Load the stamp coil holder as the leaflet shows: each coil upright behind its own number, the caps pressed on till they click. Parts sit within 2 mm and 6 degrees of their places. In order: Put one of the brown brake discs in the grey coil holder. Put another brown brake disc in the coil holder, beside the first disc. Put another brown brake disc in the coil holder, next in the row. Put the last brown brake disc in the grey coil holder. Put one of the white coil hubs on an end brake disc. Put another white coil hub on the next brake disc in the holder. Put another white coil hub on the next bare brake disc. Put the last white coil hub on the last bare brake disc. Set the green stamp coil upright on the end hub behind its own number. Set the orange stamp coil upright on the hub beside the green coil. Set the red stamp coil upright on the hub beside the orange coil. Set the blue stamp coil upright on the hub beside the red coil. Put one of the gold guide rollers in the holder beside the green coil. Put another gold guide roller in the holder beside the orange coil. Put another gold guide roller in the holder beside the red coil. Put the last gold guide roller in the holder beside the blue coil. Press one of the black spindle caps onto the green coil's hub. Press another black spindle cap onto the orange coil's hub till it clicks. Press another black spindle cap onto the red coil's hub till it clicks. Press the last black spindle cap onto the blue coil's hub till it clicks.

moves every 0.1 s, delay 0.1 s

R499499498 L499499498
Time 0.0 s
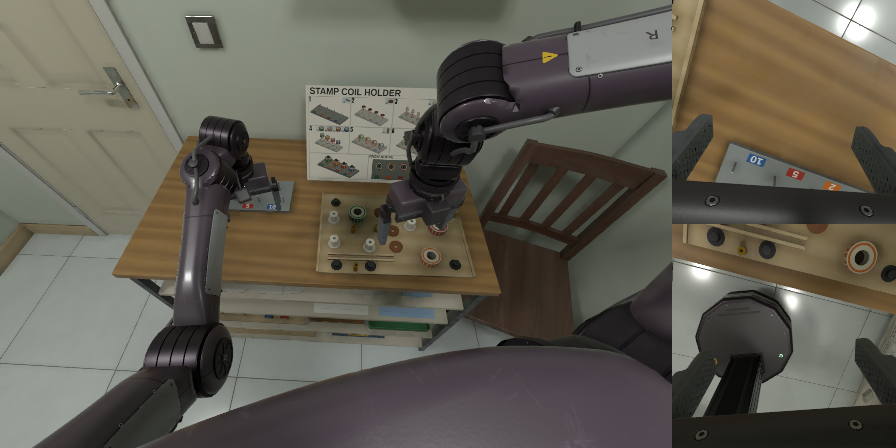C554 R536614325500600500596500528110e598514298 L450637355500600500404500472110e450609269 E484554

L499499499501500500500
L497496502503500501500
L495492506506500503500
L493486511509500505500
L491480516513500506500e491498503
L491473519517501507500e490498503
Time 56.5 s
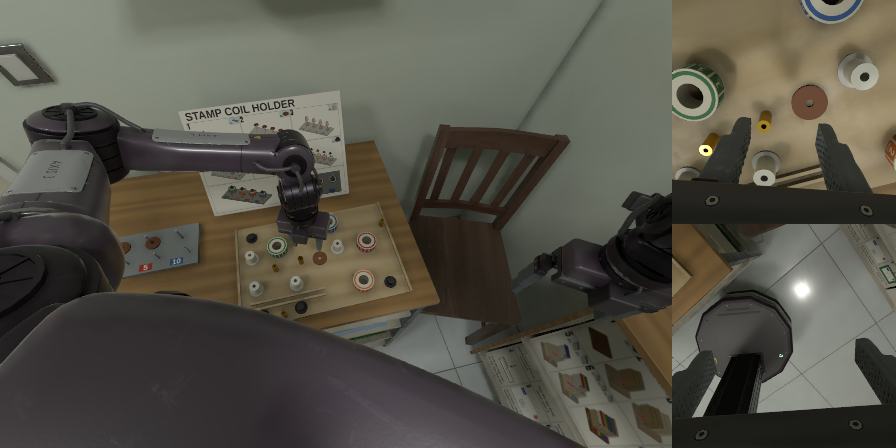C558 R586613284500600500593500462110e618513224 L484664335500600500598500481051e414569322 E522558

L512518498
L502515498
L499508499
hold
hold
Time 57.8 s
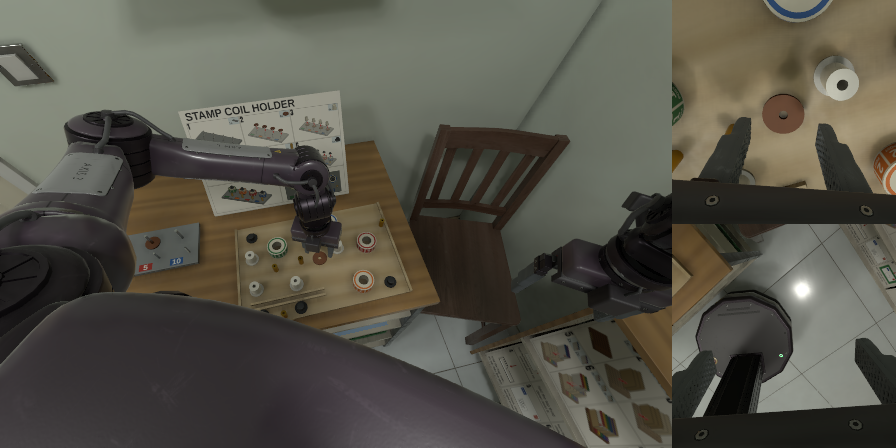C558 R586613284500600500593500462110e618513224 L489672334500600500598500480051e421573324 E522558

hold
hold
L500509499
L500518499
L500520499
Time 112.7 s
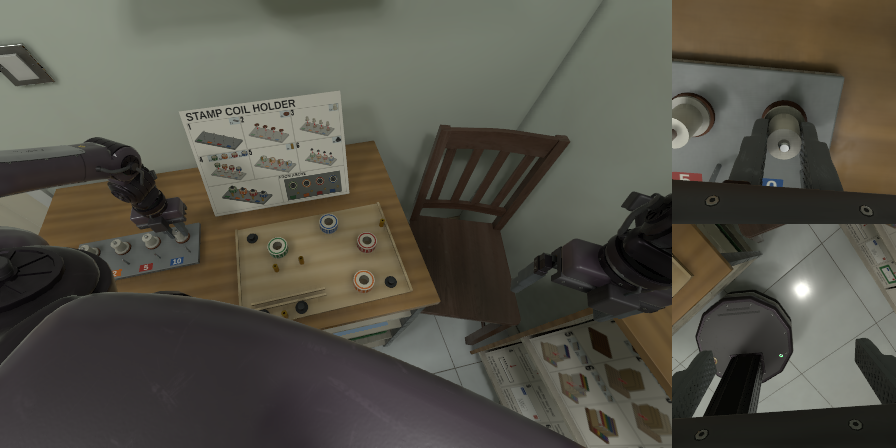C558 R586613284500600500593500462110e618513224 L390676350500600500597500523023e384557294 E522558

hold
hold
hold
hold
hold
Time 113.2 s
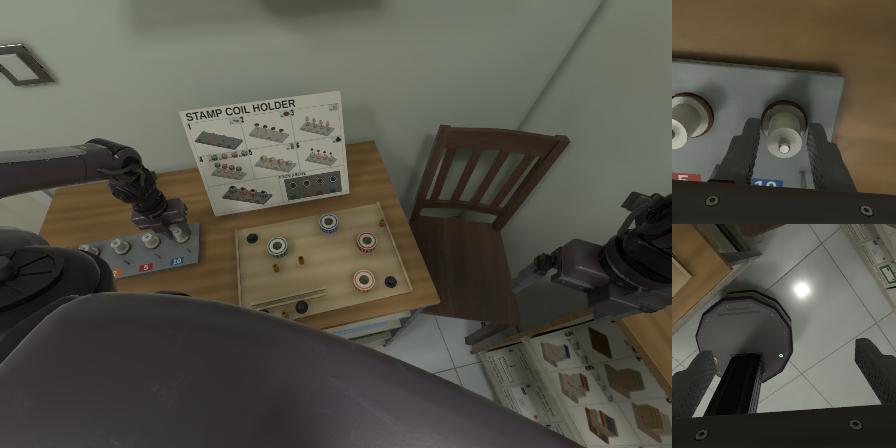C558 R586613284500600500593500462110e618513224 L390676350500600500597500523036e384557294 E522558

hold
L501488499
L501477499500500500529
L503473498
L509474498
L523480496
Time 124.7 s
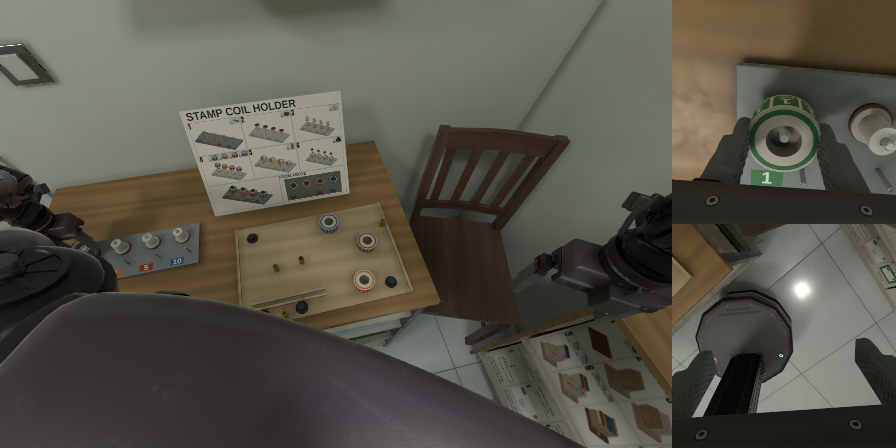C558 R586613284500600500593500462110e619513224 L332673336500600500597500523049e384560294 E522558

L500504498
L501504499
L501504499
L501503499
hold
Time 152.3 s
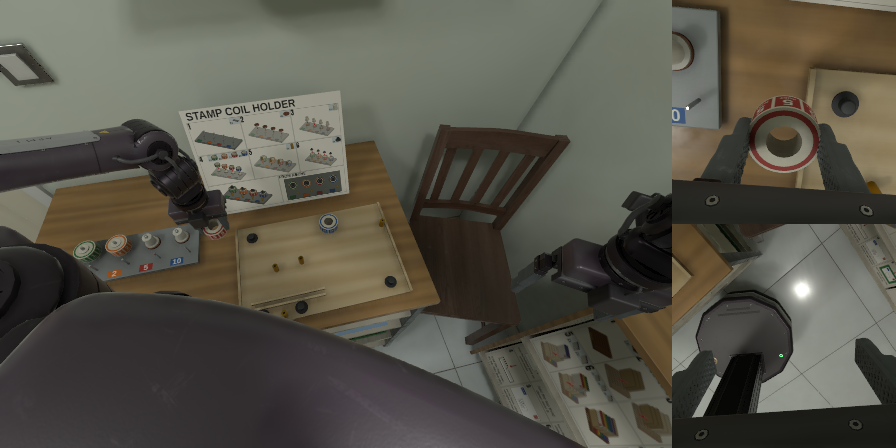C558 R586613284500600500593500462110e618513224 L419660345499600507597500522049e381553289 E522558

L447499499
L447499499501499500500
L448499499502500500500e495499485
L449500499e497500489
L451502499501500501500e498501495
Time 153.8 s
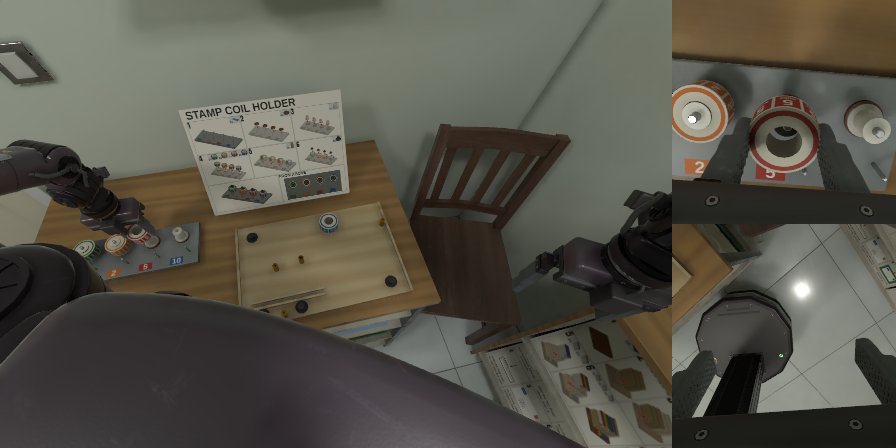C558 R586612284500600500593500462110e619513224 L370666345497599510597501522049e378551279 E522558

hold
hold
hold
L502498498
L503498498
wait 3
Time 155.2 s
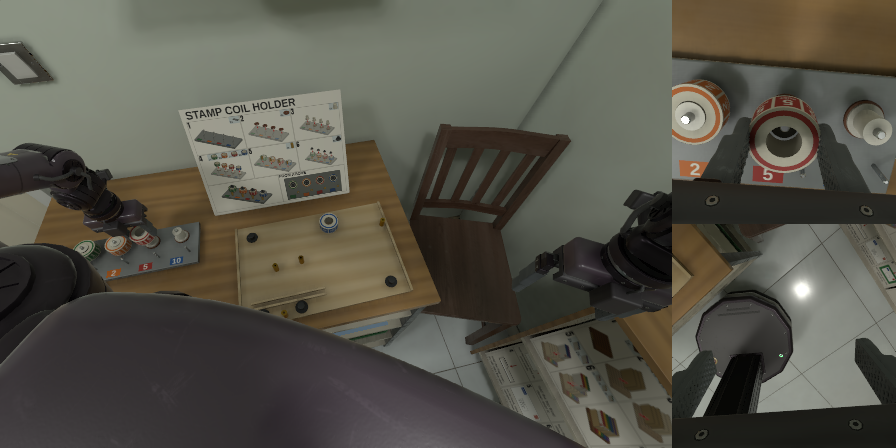C558 R586612284500600500593500462110e618513224 L371668345497600510597501522049e378551280 E522558

hold
L501500499
L501500499500500499500
L500501499498500499500
L500501499496500499500
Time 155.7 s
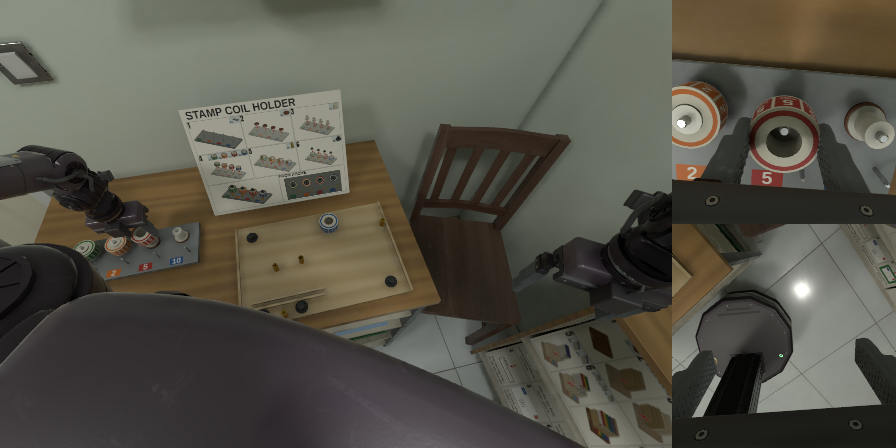C558 R586612284500600500593500462110e618513224 L371669345498600509597500522049e378552281 E522558

L501502500495500499500
L501503500496500499500
L500503499496500500500
L500503498497500500500
L500504498
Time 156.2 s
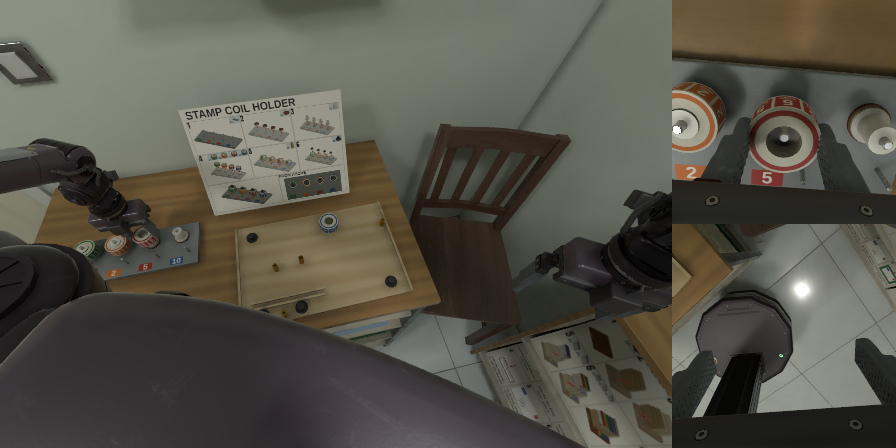C558 R586612284500600500593500462110e618513224 L371671345500600501597500522049e380553287 E522558

L501505499
L500505499500500500500
L500504499
L501504499
L501503499
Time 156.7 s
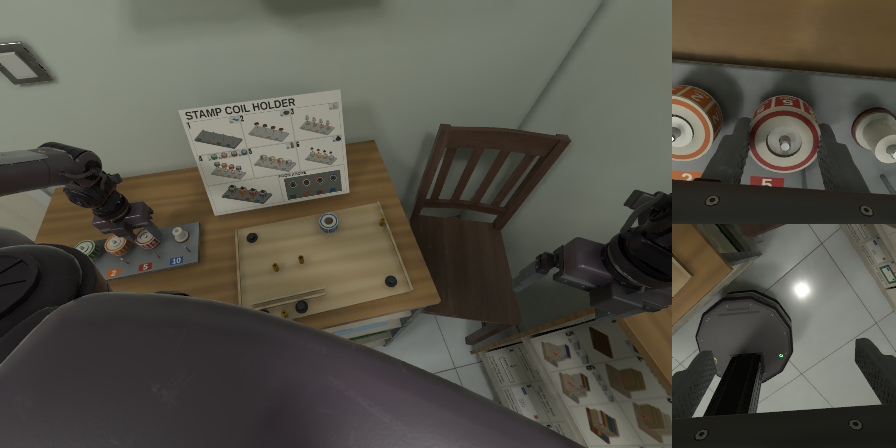C558 R586612284500600500593500462110e618513224 L371674346500600500597500522049e382554290 E522558

hold
L500499499
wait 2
L501499499
L501499499500500500505
hold
L501498498500500500509
hold
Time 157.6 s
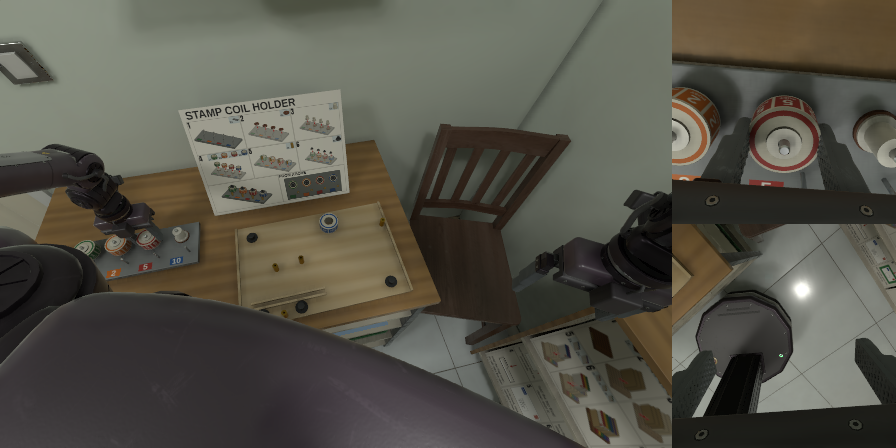C558 R586612284500600500593500462110e618513224 L371675345500600500597500522049e382555290 E522558

L501499499500500500510
L501499499500500500503
hold
L500499499
hold
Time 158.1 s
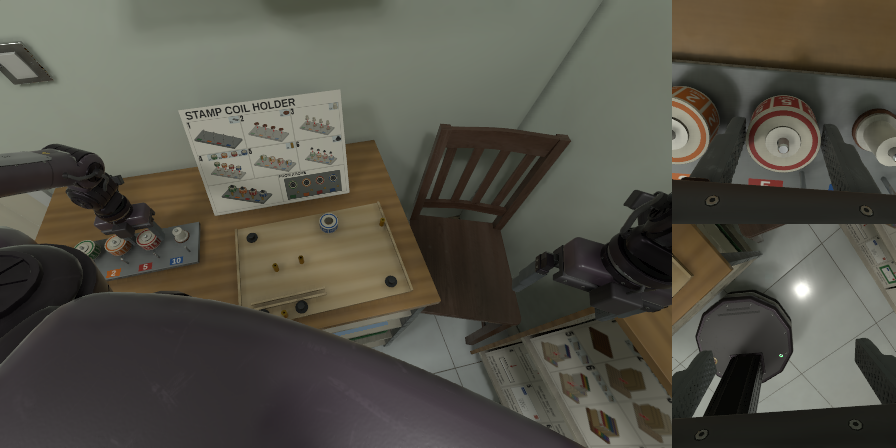C558 R586612284500600500593500462110e618513224 L371675345500600500597500522059e382555290 E522558

hold
L501499499500500500513
hold
hold
hold
hold
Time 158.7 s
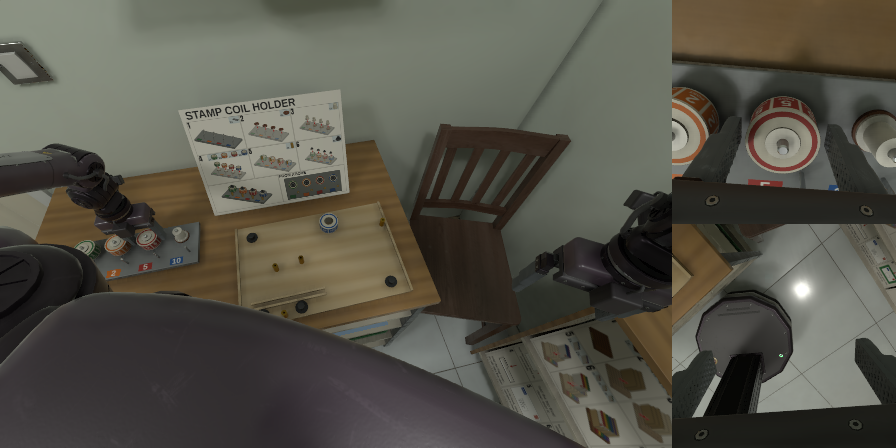C558 R586612284500600500593500462110e618513224 L371675346500600500597500522065e382555291 E522558

hold
L500486498
L501474498
L506471499
L514474500
L529481502
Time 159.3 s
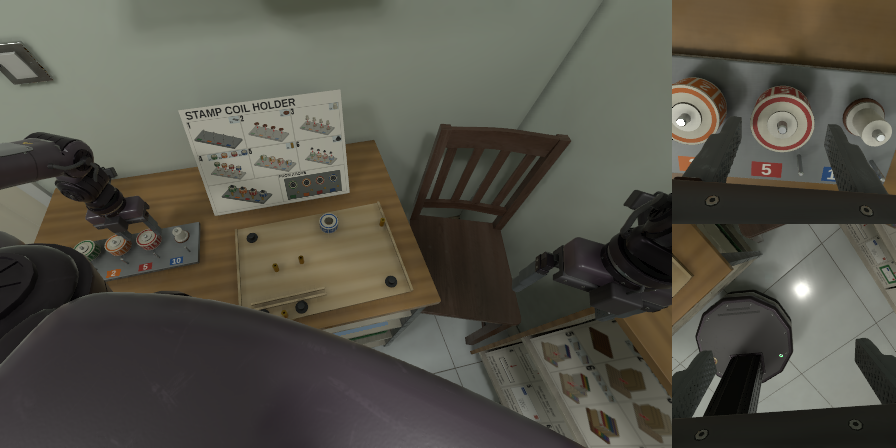C558 R586612284500600500593500462110e619513224 L372667345500600500597500522065e380553285 E522558

L543488505
L551494506
L553497506
L553499505
L554499505
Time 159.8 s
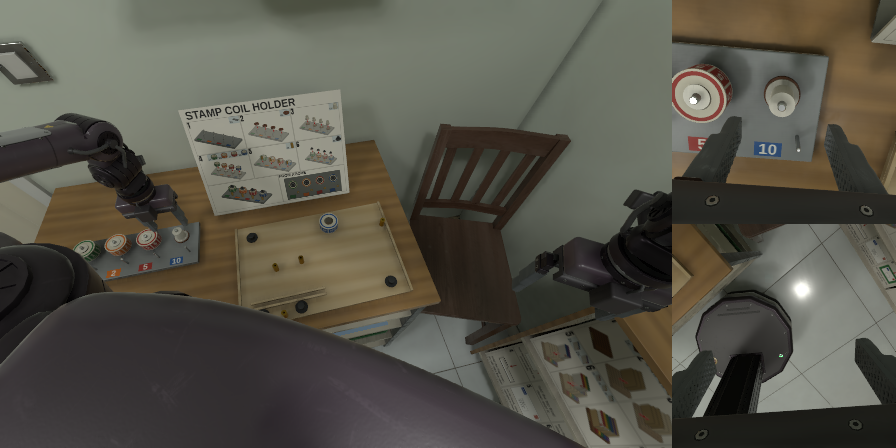C558 R586612284500600500593500462110e618513224 L394661348500600500597500522065e380552287 E522558

L554499504e511502525
L553499505e514500529
L553499506
L554499505
L554499505
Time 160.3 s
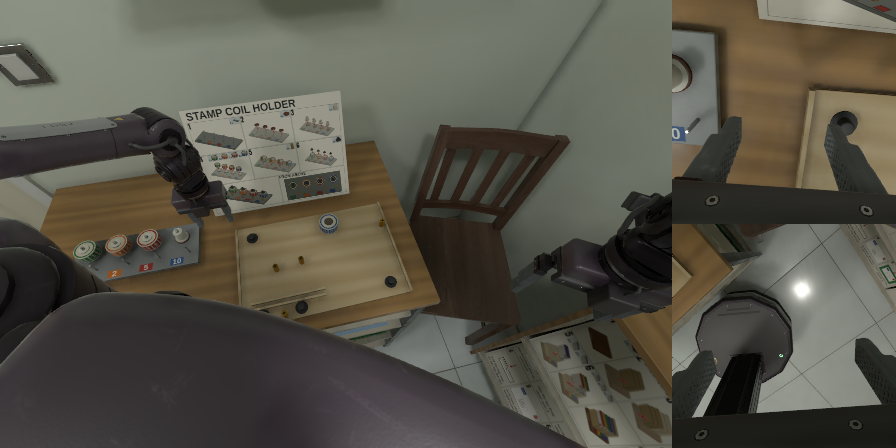C558 R586613284500600500593500462110e618513224 L423662352500600500597500522065e387554300 E522558

L554499505
L553499505
L553499505e534503531
L554499505
L554499506
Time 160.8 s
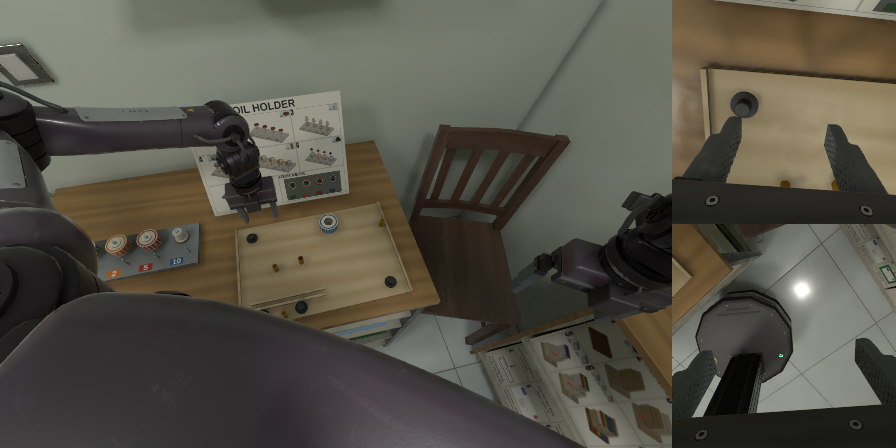C558 R586613284500600500593500462110e618513224 L453662355500600499597500522065e402557316 E522558

L553499505
L553499505
L551502505
L549506505
L538514503
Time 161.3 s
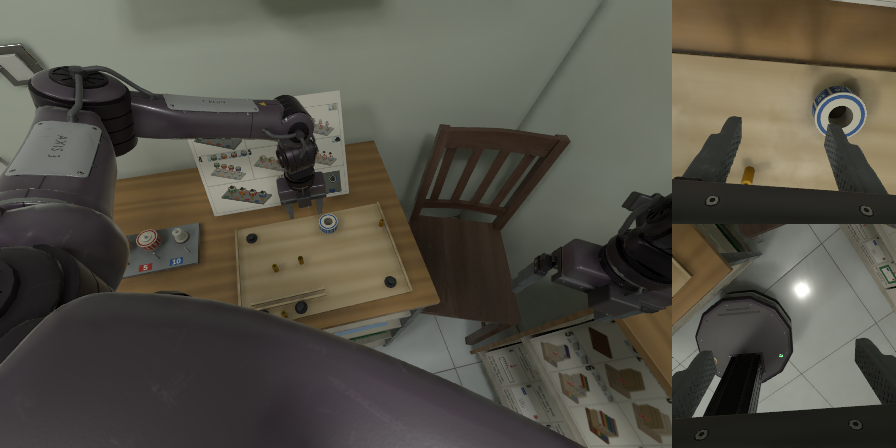C558 R586613284500600500593500462110e618513224 L482662359500600499597500522065e423560328 E522558

L526520502
L512519501
L502514500
L498507499
hold
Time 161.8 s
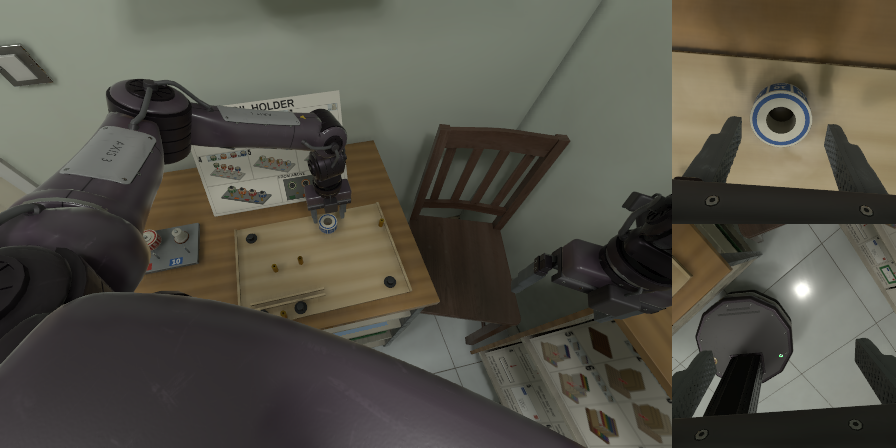C558 R586613284500600500593500462110e618513223 L494671360500600499597500522065e436566330 E522558

hold
hold
hold
hold
hold
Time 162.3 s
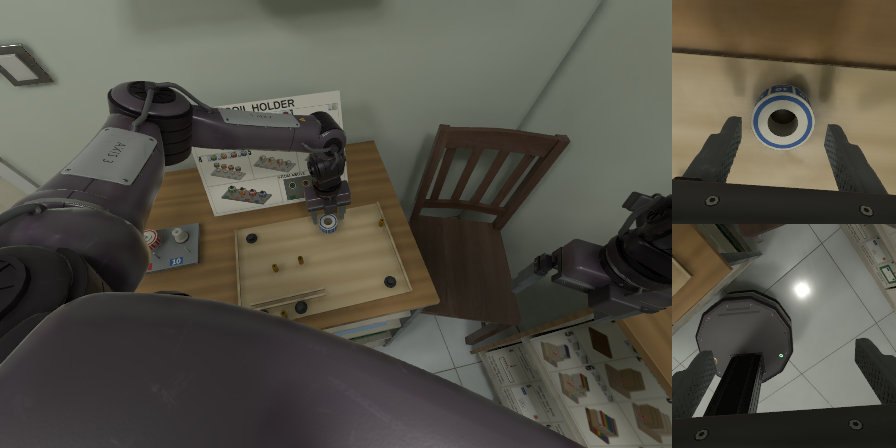C558 R586613284500600500593500462110e618513223 L494672360500600500597500522065e437567330 E522558

hold
L499500499
L498500499
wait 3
L499507499
L499515499
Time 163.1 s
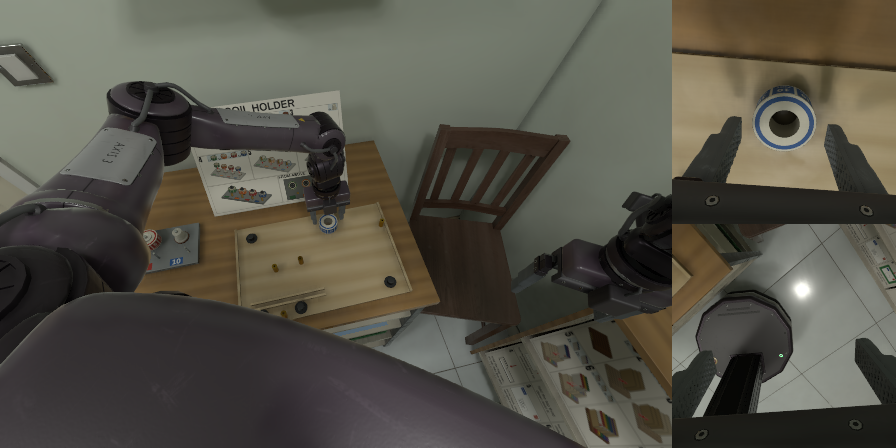C558 R586613284500600500593500462110e618513224 L494672360500600500597500522065e436567330 E522558

L499517499e510506500
L500513499
L500507500
hold
hold
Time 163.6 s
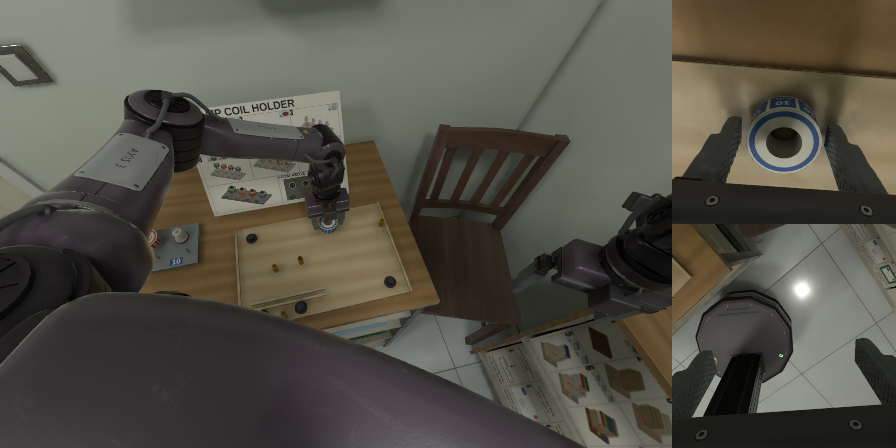C558 R586613284500600500593500462110e618513223 L494679360500600499597500522065e439570330 E522558

L499499499501500500460
L499499499501500500460
L499499499500500500460
hold
L500499499500500500460
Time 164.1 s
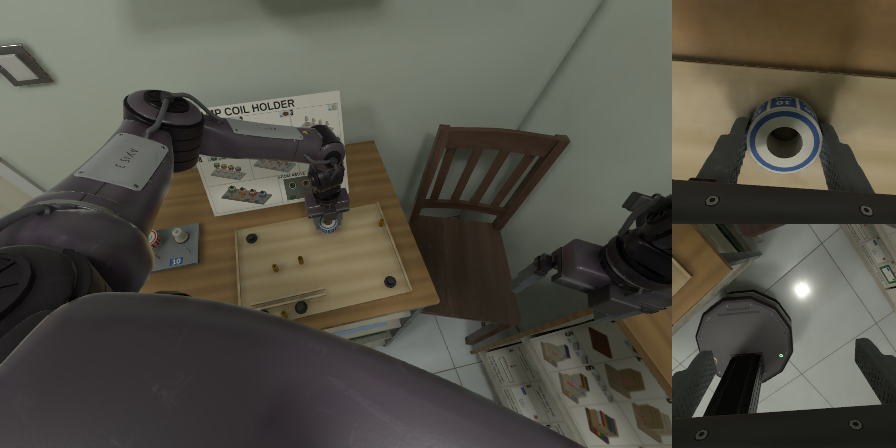C558 R586613284500600500593500462110e618513224 L494679360500600500597500522051e439570330 E522558

L500499499500500500490
L499499499500500500490
L499499499500500500490
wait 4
L499487499
L497473499
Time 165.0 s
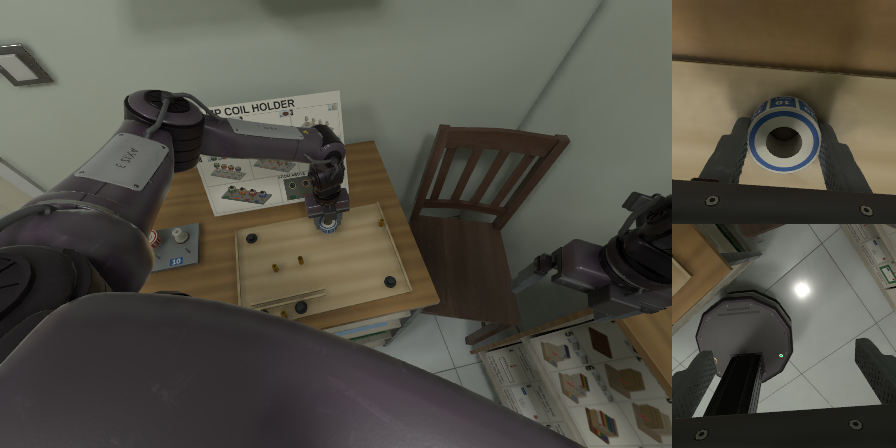C558 R586613284500600500593500462110e618513223 L494679360500600500597501522051e439570330 E522558

L490463498501500500500
L479461496
L466468496501500500500
L455480495
L448491494501500500500
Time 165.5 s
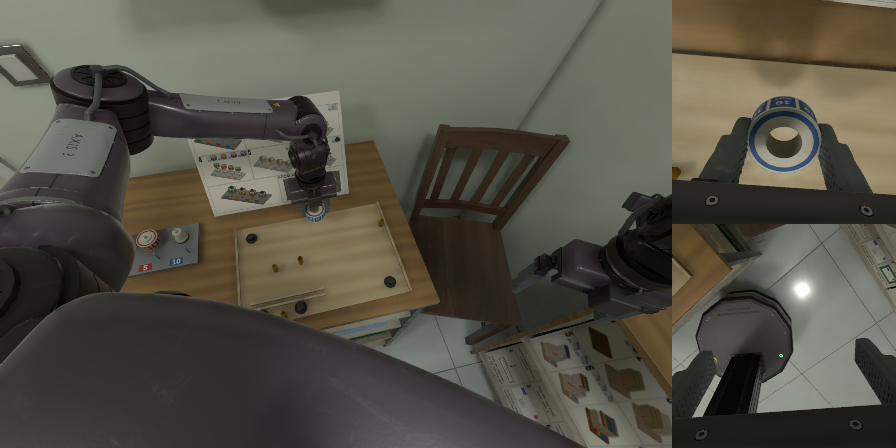C558 R586613284500600500593500462110e618513223 L483661359500600502597500522051e425561329 E522558

L446497494
L446499493501500501500
L446499493502500501500
L447499493e468492475
L446500493501500501500
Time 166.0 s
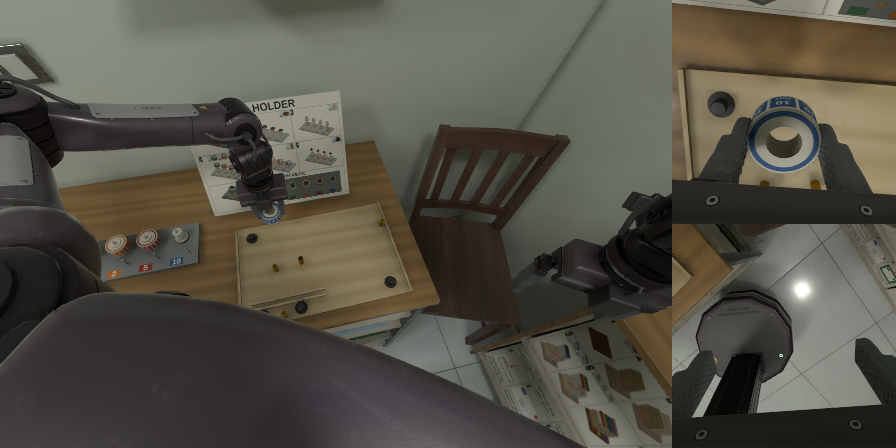C558 R586613284500600500593500462110e618513224 L454660356499600505597500522051e402557316 E522558

L447499494502500500500
L446499493
L446499493502500501500
L447499493
L447499494
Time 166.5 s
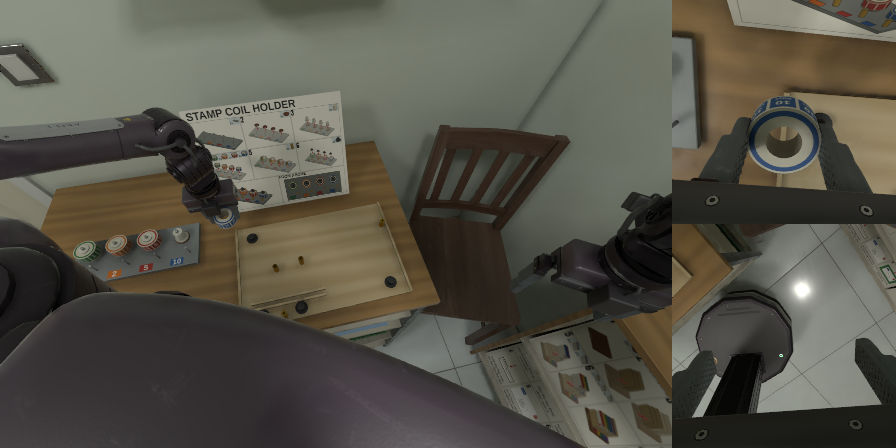C558 R586613284500600500593500462110e618513224 L424660353498600507598500522051e387554299 E522558

L447499494502500500500
L448500493
L450502493502499501500
L459506495
L471510495
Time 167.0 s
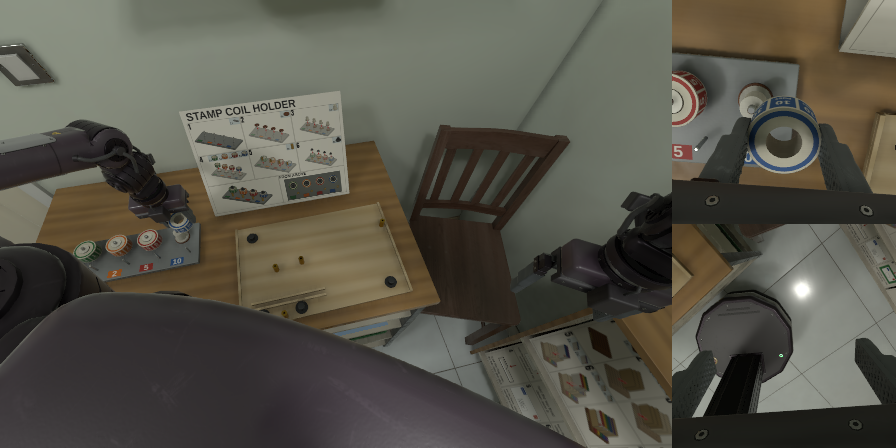C558 R586613284500600500593500462110e619513224 L396661350498599510597500523051e379552284 E522558

L485512497
L496512499
L500507499
hold
hold
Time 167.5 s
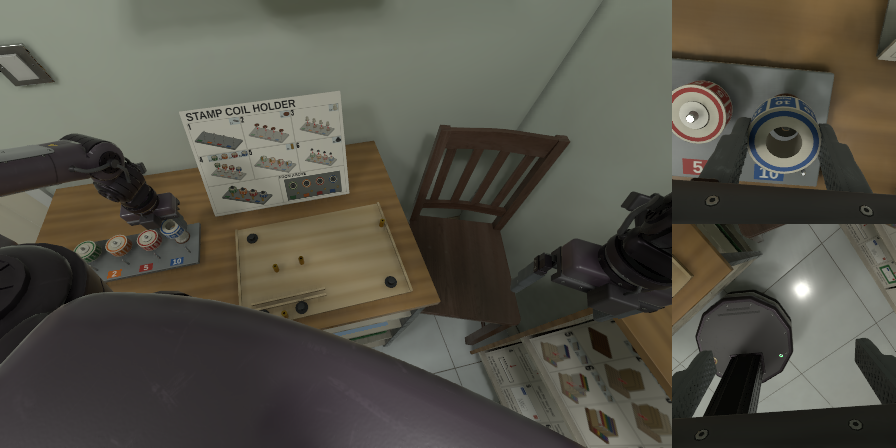C558 R586613284500600500593500462110e618513224 L390667350497599510597500523051e379552284 E522558

hold
hold
hold
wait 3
L502498499
hold
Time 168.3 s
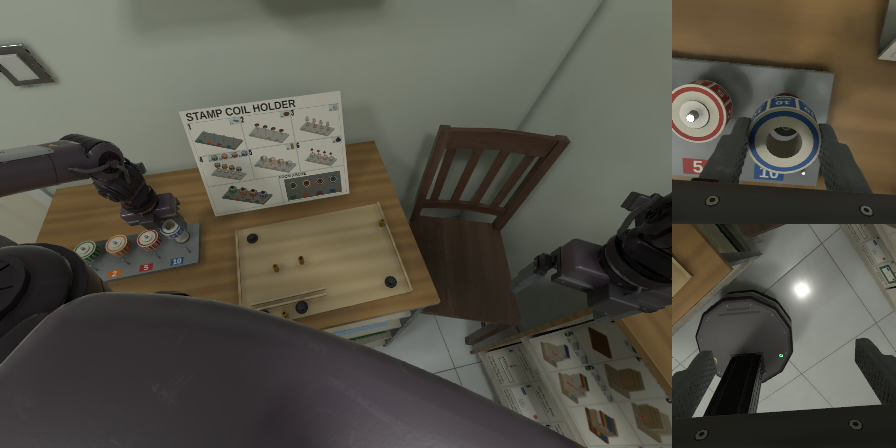C558 R586613284500600500593500462110e618513224 L390667350497599510597500523051e379552284 E522558

hold
hold
L501501498
L501503498
L501504498
L500504498
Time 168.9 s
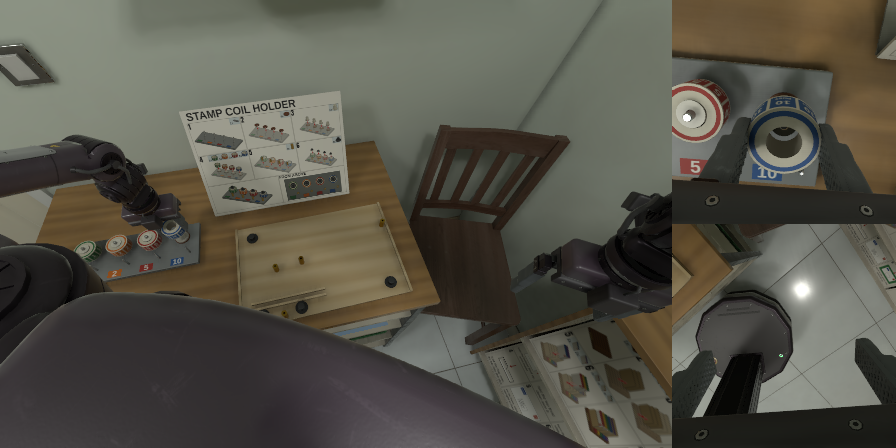C558 R586613284500600500593500462110e618513224 L390668350497599510597500523051e379552284 E522558

L500503499
L500502499
L500501499
L501501499
L501501499499501500500
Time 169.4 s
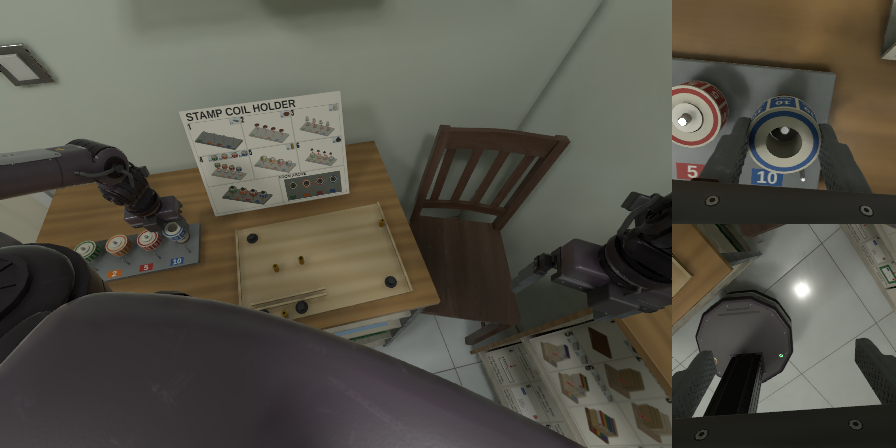C558 R586613284500600500593500462110e619513224 L390670350497599510597500523051e380553286 E522558

L500501499497500499500
L500501499496500499500
L500501499496500499500
L501502499496500499500
L500503499496500499500
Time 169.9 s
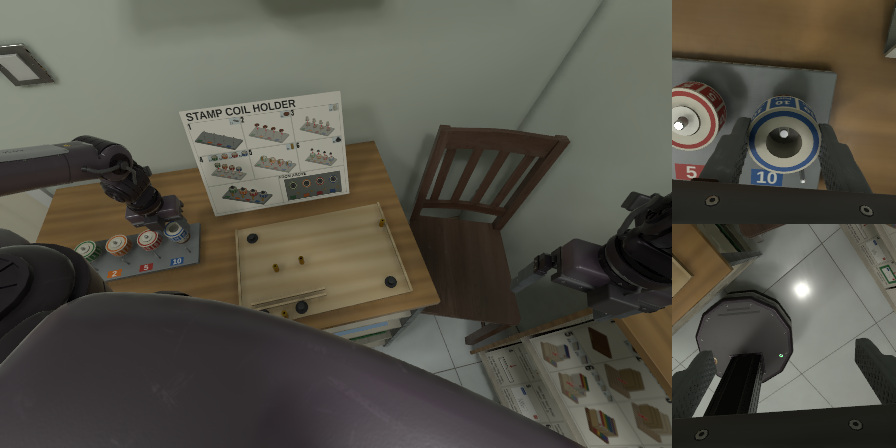C558 R586613284500600500593500462110e619513224 L390671350499600505597500522051e381554289 E522558

L501504499497500499500
L501505499498500500500
L500505499
L500504498
L500504498
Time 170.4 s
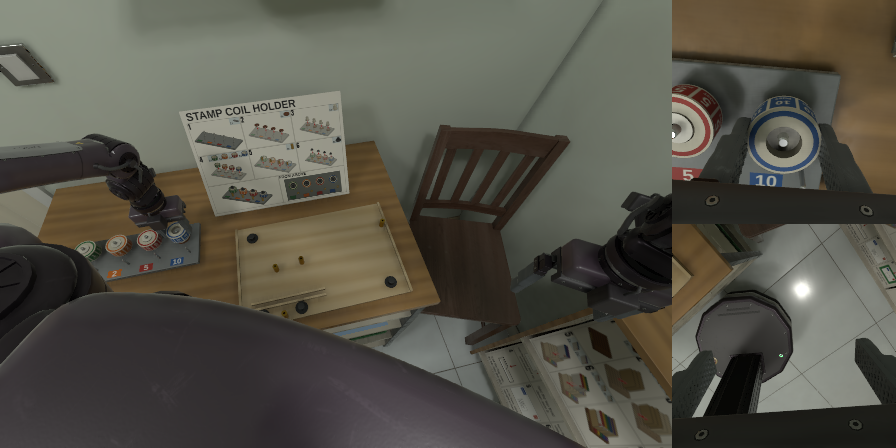C558 R586613284500600500593500462110e618513224 L390674350500600500597500522051e384555293 E522558

L501504499
L501503499
hold
hold
hold
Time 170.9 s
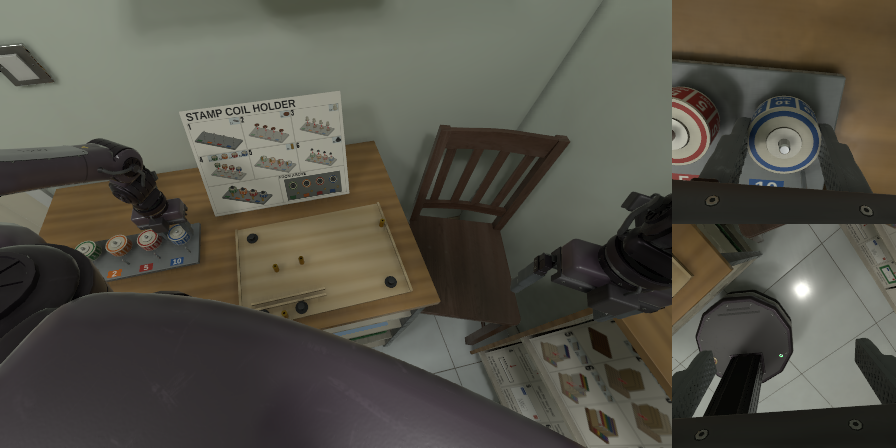C558 R586613284500600500593500462110e618513224 L390676350500600500597500522051e384556294 E522558

hold
L501499500500500500505
hold
L500499499500500500509
L500498499
L500498499501500500510
L501499499501500500503
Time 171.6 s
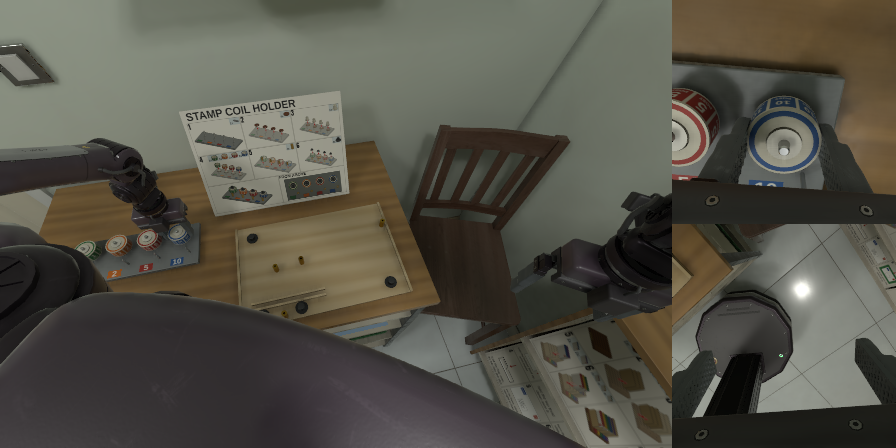C558 R586613284500600500593500462110e618513224 L390676350500600500597500522051e384556295 E522558

L501499498500500500500
L501499499
hold
hold
L500499498500500500511
